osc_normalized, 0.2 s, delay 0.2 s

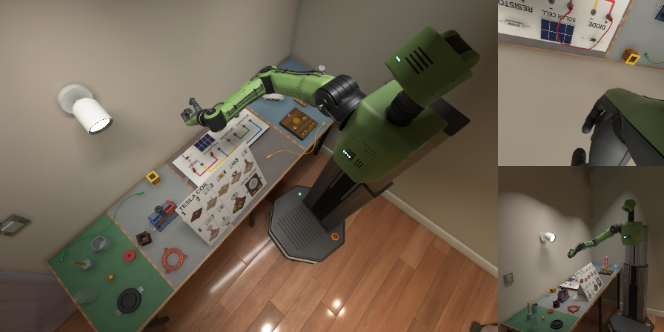R 393 -614 375, -6 -100 2, 48 -5 -87, 13, tips 17 27 106, 17 67 108, 6 43 74, -10 40 65. Base. Camera 591 105 1238, -26 -35 -90, -82 57 1

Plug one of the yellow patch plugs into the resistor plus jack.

[-0.003, -0.002, 0.000, -0.001, 0.000, -0.008, 0.72, 0.000, 0.000, 0.000, 0.000, 0.000, 0.000, 0.000, 0.000, 0.000, 0.000, 0.000, 0.000, -0.063, 0.003, -0.172]
